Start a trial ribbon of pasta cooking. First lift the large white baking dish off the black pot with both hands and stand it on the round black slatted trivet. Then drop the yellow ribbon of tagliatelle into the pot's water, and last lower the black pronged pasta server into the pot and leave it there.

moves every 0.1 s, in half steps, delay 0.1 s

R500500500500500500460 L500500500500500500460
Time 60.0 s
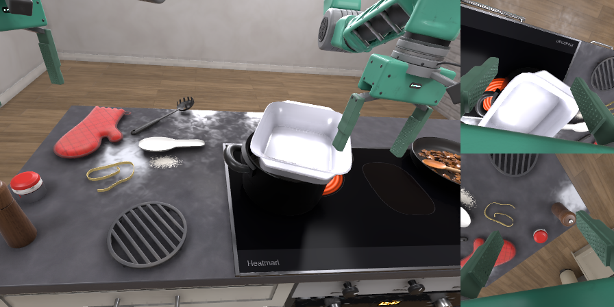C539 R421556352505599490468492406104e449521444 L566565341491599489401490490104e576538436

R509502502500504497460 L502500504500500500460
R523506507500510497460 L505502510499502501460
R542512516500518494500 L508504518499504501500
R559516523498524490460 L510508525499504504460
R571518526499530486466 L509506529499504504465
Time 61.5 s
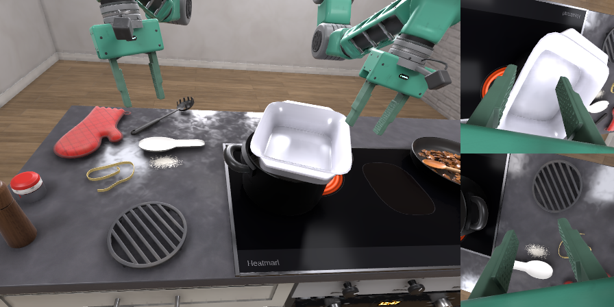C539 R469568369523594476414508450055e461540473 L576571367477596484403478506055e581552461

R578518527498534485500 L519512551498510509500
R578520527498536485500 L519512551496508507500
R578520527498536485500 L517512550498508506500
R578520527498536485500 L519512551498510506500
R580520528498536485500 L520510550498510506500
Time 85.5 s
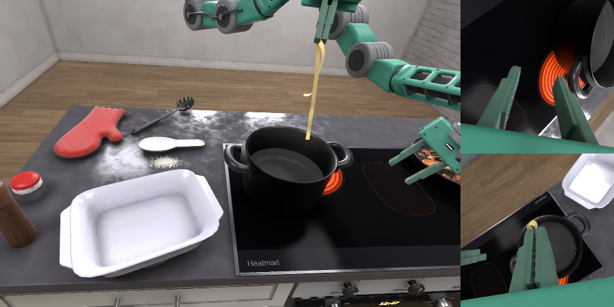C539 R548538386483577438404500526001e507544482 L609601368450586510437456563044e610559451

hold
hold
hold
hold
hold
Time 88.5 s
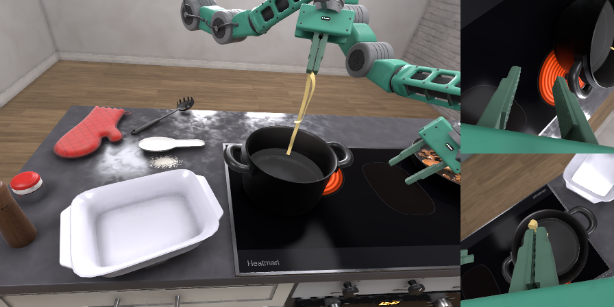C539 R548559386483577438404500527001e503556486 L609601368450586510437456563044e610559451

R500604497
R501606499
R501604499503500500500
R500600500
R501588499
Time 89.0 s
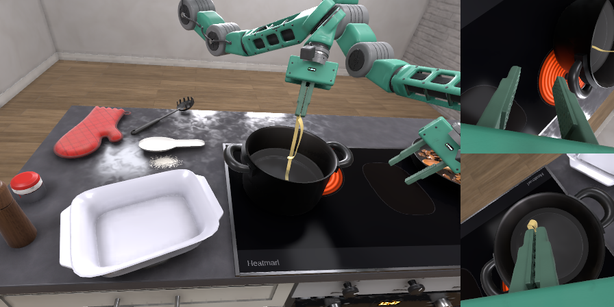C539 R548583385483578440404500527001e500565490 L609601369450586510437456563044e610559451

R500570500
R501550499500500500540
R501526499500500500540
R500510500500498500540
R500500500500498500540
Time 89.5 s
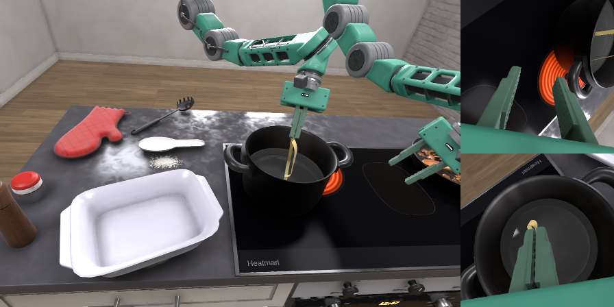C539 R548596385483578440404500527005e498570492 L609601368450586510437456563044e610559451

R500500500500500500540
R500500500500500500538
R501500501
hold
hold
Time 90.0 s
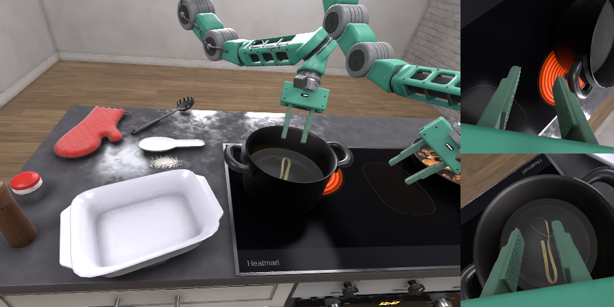C539 R548596385483578440404500526043e497570492 L609601369450586510437456563044e610559451

hold
hold
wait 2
R484492509500502500500
R464484522500504500500
R439476539501506499500
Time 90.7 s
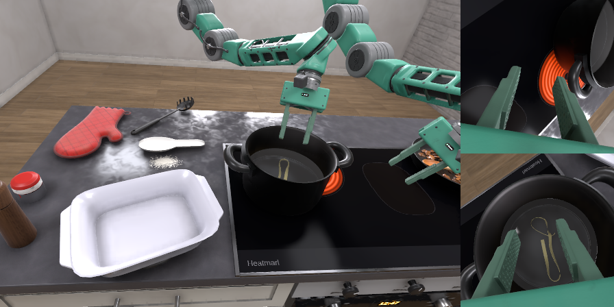C539 R548596386483578440404500527050e497570492 L609601368450586510437456563044e610559451

R422474551501506499500
R407480559501508499500
R400490564501510501500
R398502567501512501500
R399510565501512501500
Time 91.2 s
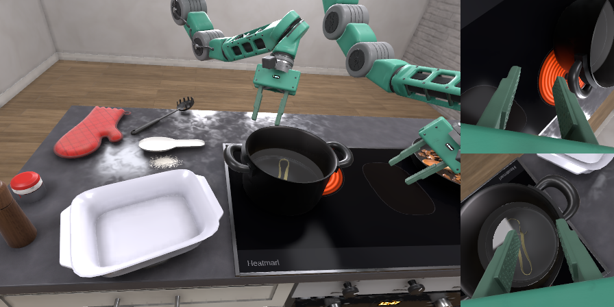C539 R528591398481578441405501532050e485575504 L609601368450586510437456563044e610559451

R398518567503510500500e439510577
R399522565503510500500e438506581
R399528565501510501500e443504585
R399534565501510501500e446502588
R402538565503510500500e451496591
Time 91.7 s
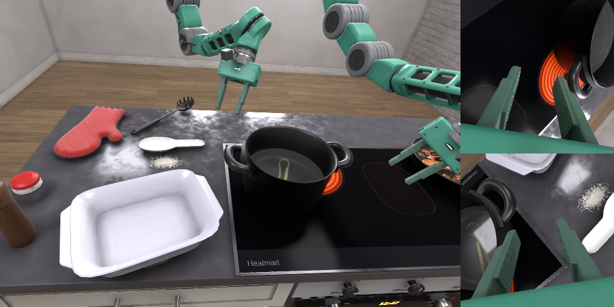C539 R503595414476579444408501540050e469578524 L609601368450586510437456563044e610559451

R403540564503510500500e457490593
R404542562501510501500e467500591 Le500500500
R404546562501510501500
R407548562500510500500
R409548563500510500500
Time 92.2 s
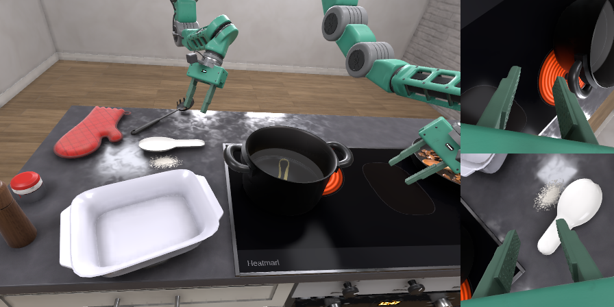C539 R478605430472580447412500547050e459577548 L609601368450586510437456563044e610559451

R410550562501510501500
R409550561503510500500
R410552559503510500500
R411552560500508500500
R414550557500508500500
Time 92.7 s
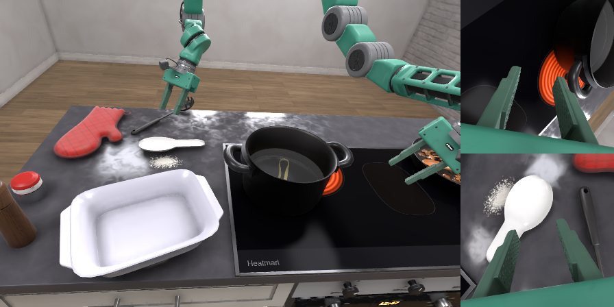C539 R453619447468581451416500555050e469568574 L609601368450586510437456563044e610559451

R420546554500508500500
R435538543501508501500
R452528533
R473514516
hold
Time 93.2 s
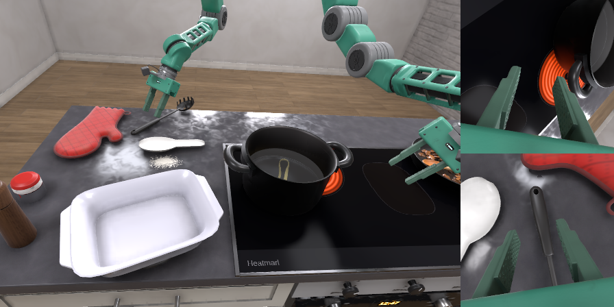C539 R437628457466581453419500559050e488565577 L609601369450586510437456563044e610559451

hold
hold
R497514492500502500500e495520493 Le500498500
R492530482e490534481
R486542474500502500500e493544472 Le500498500
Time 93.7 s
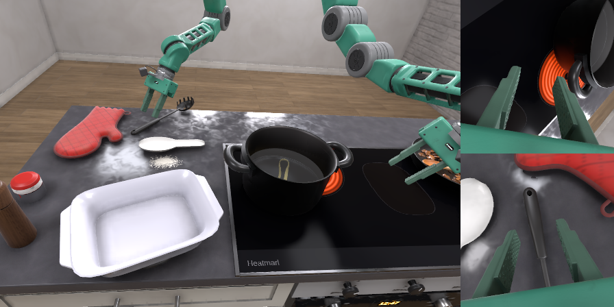C539 R436630458465581453420500559050e489566576 L609601369450586510437456563044e610559451

R481544473
R483540477
R488530484500500500460
R492520491500500500460
R497512495500500500460
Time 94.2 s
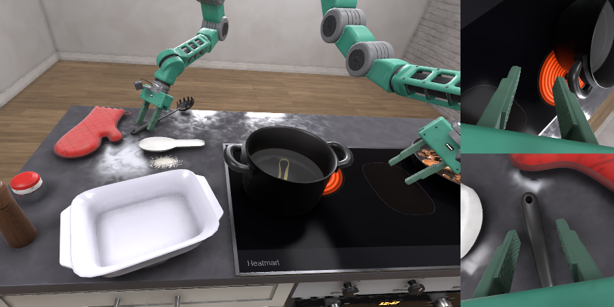C539 R432639452465581453420500560050e488575569 L609601368450586510437456563044e610559451

R497510495
R497510497500500500490
R497508497500500500461
hold
hold
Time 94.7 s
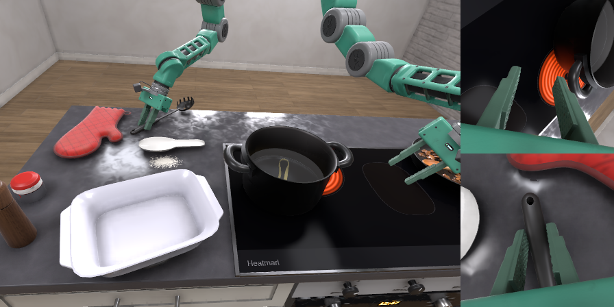C539 R431641451465581453420500560024e488576567 L609601369450586510437456563044e610559451

hold
hold
hold
R500502500
hold
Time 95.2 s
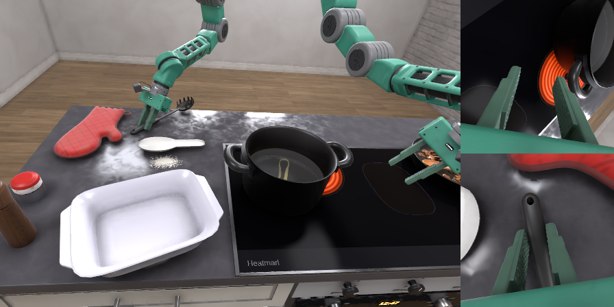C539 R431641451465581453420500560024e488576567 L609601369450586510437456563044e610559451

hold
R500486500
R500468500
R501438499
R501418496
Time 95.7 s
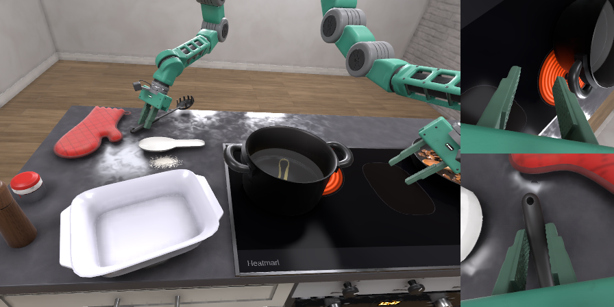C539 R431638451465581453420500560023e488575568 L609601368450586510437456563044e610559451

R508402488
R516396479500502500500
R528396466499502501500
R536404454
R545416444499500501500
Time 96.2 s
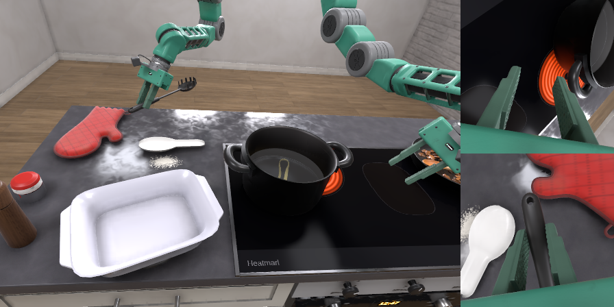C539 R434615447464581453421500561023e483575567 L609601369450586510437456563044e610559451

R550424438497502500500
R556428432497502500500
R557432430499502501500
R556436432499500501500
R552444439497500500500
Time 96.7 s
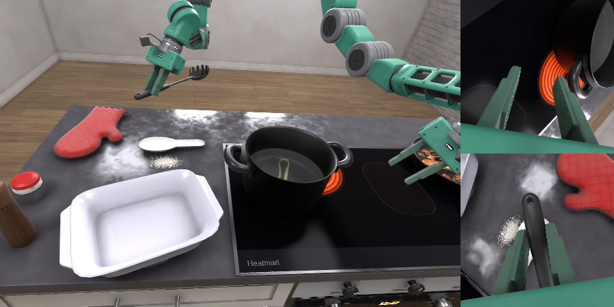C539 R447595432462579452422500562023e470582549 L609601369450586510437456563044e609559451

R541454451497500500500
R529466464
R514482481
R507494493500500500500
hold
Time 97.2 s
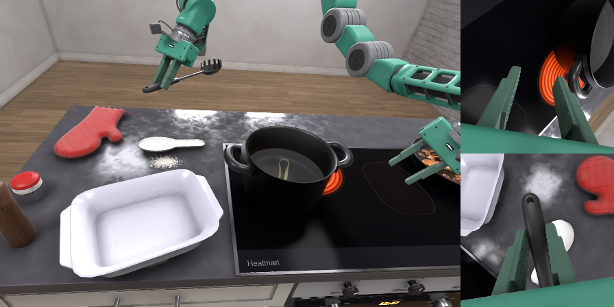C539 R457584421461578451422500562023e469583532 L609601368450586510437456563044e609559451

hold
hold
R512500484
R528498466
R549496439499502501500
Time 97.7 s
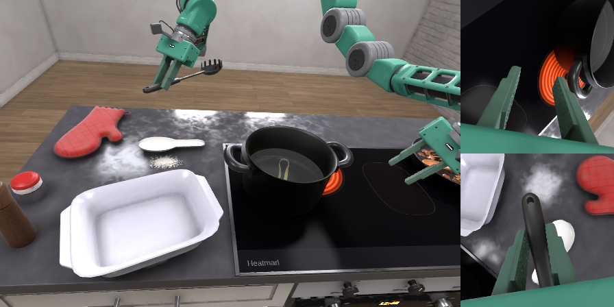C539 R457585420461578451422500562023e469583531 L609601369450586510437456563044e610559451

R562498424497502503500
R572498414
R576496409496500502500
R577496408
R579496405496500502500
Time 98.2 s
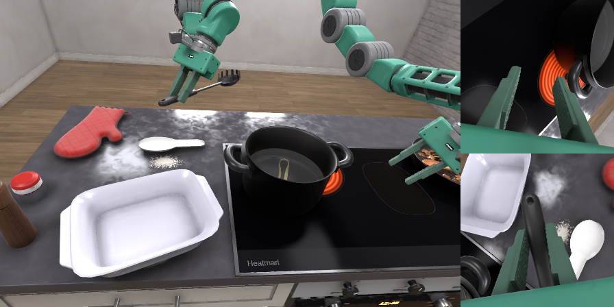C539 R473584401459576450423499563023e474582511 L609601368450586510437456563044e609559451

R578496406496500502500
R578498406496500502500
R578498406
R577496405496500502500
R579496405
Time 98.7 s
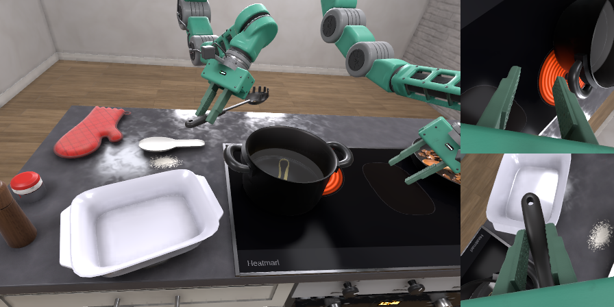C539 R494583376456574449424499564023e488573485 L609601369450586510437456563044e609559451

R578498406496500502500
R581500409492500503500
R576506418486500509500
R564518447480498517500
R544526480473498521500
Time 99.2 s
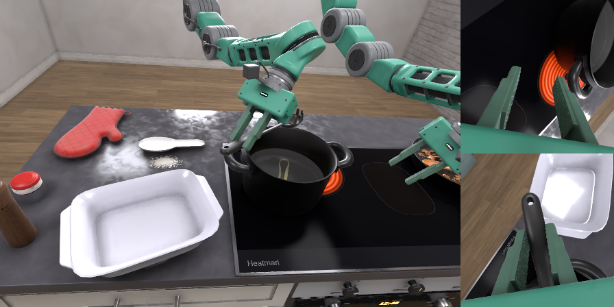C539 R514583354451568444424500566023e500560470 L609601368450586510437456564044e609559451

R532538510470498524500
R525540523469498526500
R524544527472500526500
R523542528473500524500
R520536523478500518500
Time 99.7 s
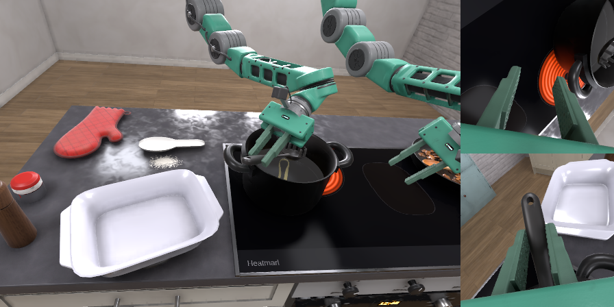C539 R521591356442543431424500565023e503568476 L609601369450586510437456563044e610559451

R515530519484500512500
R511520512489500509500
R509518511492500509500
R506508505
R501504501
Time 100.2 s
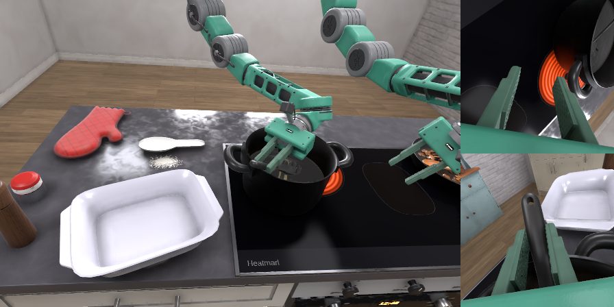C539 R525598361437526426424500565023e505571480 L609601369450586510437456563044e610559451

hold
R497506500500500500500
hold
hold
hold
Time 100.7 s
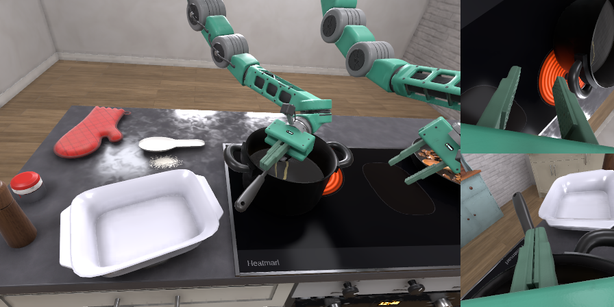C539 R525599361437525426424500565000e505571480 L609601369450586510437456563044e610559451

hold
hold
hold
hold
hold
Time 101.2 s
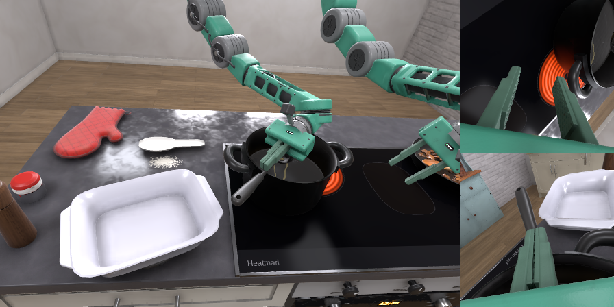C539 R525599361437524426424500565000e505571480 L609601368450586510437456563044e610559451

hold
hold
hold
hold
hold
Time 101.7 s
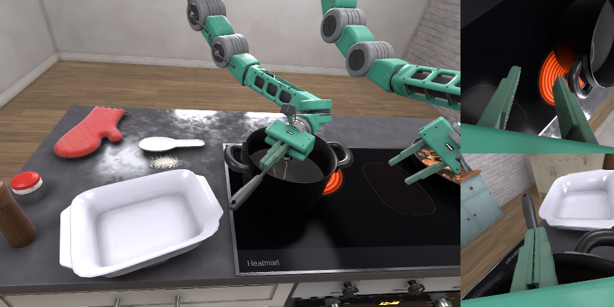C539 R525599361437524426424500565000e505571480 L609601368450586510437456563044e610559451

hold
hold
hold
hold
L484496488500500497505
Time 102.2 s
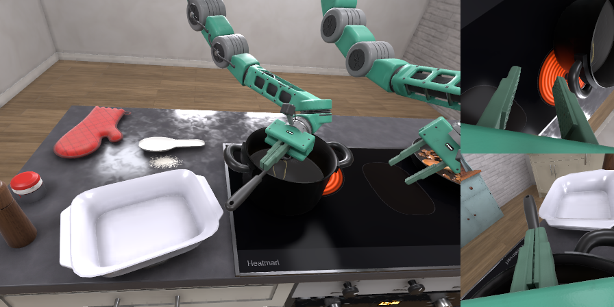C539 R525599361437525426424500565000e505571480 L609601368450586510437456563044e610559451

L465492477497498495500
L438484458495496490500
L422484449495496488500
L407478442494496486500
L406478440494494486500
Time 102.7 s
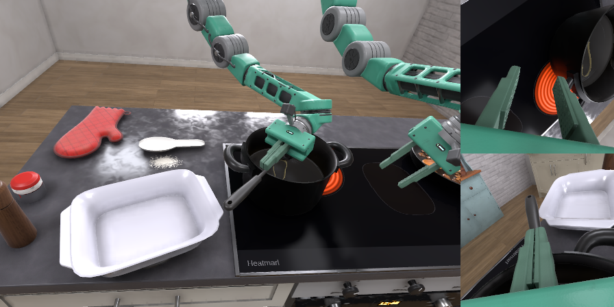C539 R525599361437524426424500565000e505571480 L596598360456590506432462563050e602556446

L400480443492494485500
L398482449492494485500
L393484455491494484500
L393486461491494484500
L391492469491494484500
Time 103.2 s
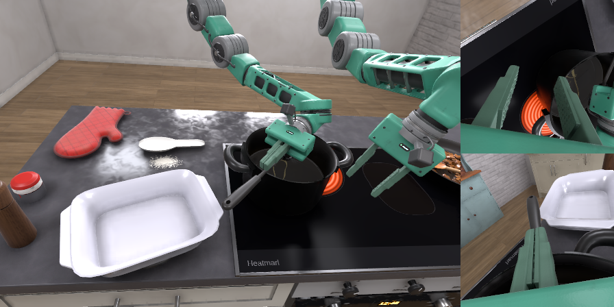C539 R525599361437524426424500565000e505571480 L574593347467594500426474562049e591551441

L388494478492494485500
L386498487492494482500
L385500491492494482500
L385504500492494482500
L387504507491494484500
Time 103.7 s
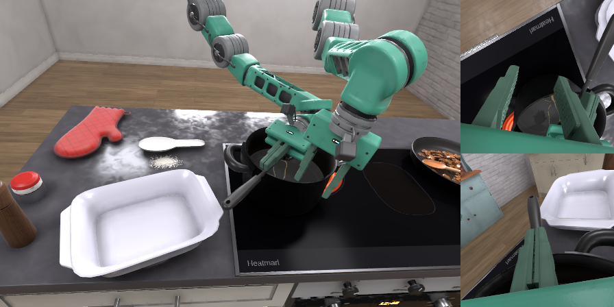C539 R525599361437524426424500565000e505571480 L542592342483598491419492559049e570544439

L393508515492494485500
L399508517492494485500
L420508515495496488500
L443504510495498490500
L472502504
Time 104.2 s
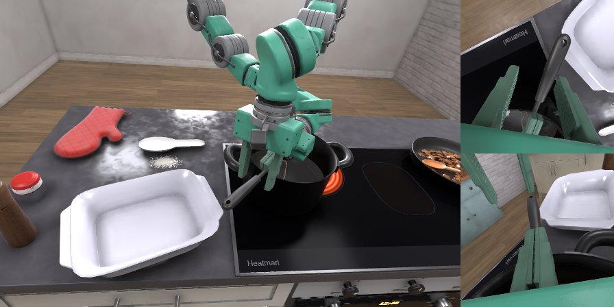C539 R525599361437524426424500565000e505571480 L519594345496599485417505555049e558540441

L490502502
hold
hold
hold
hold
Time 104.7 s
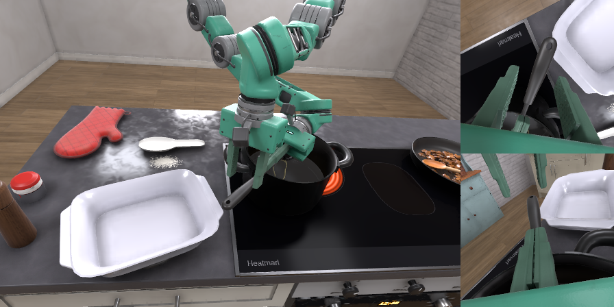C539 R525599361437524426424500565000e505571480 L516594345498599484417507555049e556539441

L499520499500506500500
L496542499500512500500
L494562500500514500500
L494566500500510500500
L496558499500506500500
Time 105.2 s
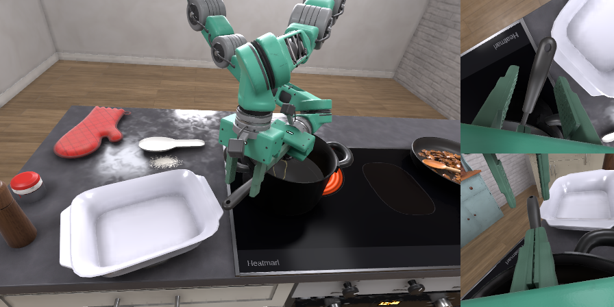C539 R525599361437525426424500565000e505571480 L515601345497599484420507560049e556539441

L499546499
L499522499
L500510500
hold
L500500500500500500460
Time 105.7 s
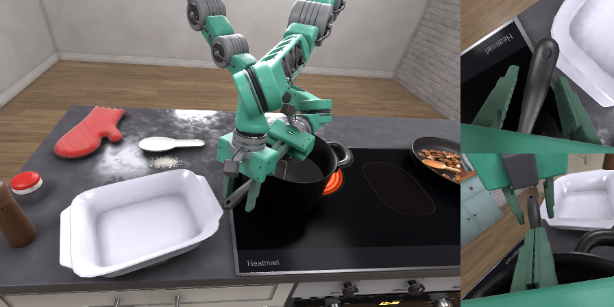C539 R525599361437524426424500565000e505571480 L514611345497599484422507562049e555536441

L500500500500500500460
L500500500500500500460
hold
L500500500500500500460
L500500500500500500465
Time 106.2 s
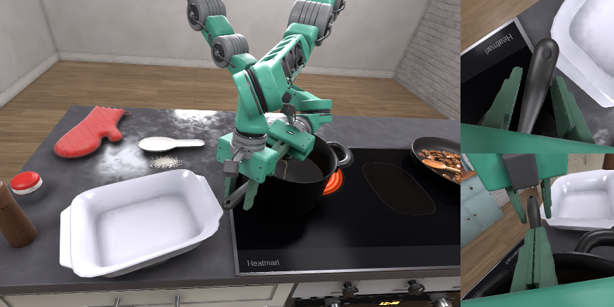C539 R525599361437525426424500565000e505571480 L514611345497599484422507562035e555536441

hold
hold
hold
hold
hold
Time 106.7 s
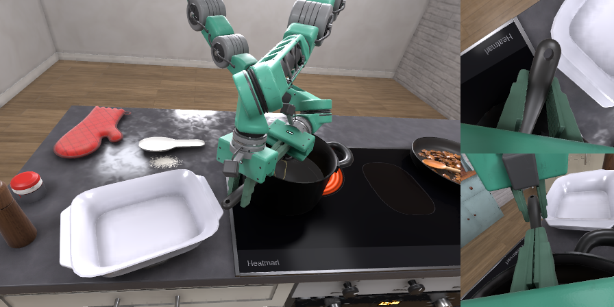C539 R525599361437524426424500565000e505571480 L514611345497599484422507562024e555536441

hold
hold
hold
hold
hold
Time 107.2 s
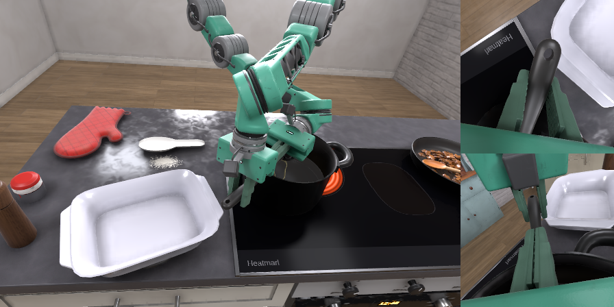C539 R525599361437524426424500565000e505571480 L514611345497599484422507562023e555536441

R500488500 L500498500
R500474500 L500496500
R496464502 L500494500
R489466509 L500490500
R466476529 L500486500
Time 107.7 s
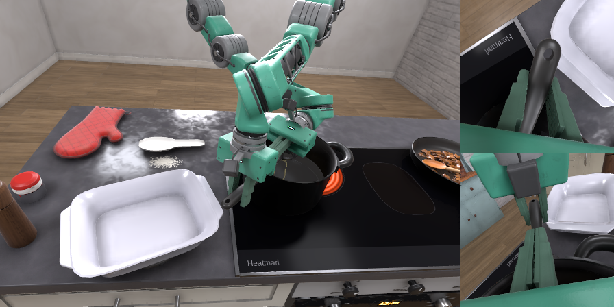C539 R525595361437525426424500565000e505571481 L514610345496599484422507562023e555537441

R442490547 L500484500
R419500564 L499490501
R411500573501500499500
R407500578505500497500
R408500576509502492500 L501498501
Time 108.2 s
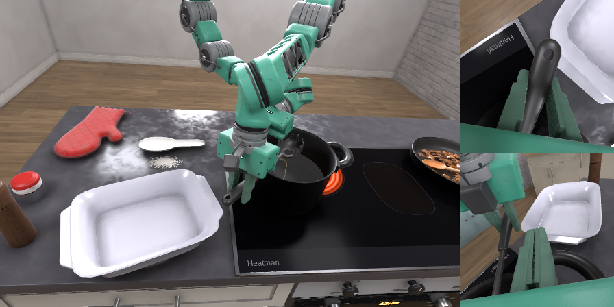C539 R510592373438525426423501564000e492582494 L514608345496599484422507562023e555537441

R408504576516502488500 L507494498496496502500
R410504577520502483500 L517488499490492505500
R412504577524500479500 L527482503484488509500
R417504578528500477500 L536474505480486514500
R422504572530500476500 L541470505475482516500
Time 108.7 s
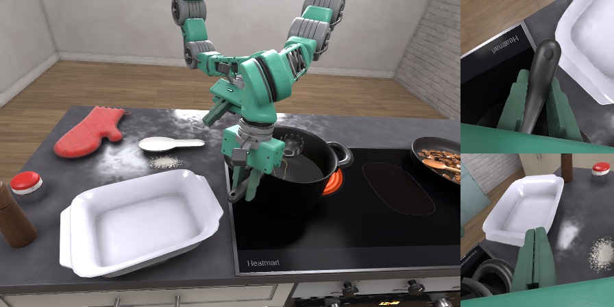C539 R488592392442543431423500564000e475587514 L517605345494597478419508558023e559550446

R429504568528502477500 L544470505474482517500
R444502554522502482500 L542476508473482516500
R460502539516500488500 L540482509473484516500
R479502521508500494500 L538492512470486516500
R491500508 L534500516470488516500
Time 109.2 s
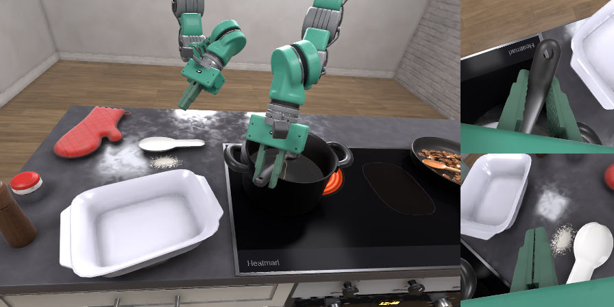C539 R472593407452565442423500564000e469586526 L527599347486588455410508543023e568572460

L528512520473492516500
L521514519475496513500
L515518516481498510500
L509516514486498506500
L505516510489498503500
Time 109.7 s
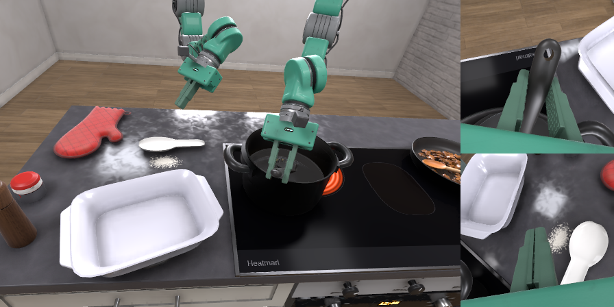C539 R470593408452567443423500564000e469586526 L534601352480573435407506536023e576586477

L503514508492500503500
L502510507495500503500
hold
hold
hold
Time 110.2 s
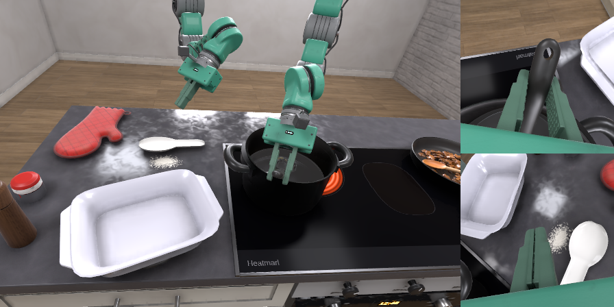C539 R470593408452567443423500564000e469586526 L535604353478569431406505535023e578589483

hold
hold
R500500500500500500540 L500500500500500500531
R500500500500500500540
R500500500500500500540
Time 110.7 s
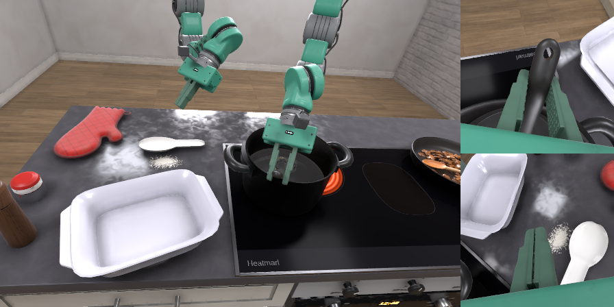C539 R470593408452567443423500564000e469586526 L535604353478569431406505535023e578588483

R500500500500500500540
R500500500500500500540
R500500500500500500540
R500500500500500500535
hold
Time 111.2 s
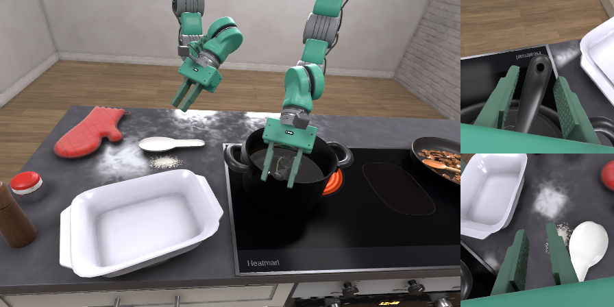C539 R470593408452567443423500564029e469586526 L535604353478569431406505535052e578589483

hold
hold
hold
hold
L502494507
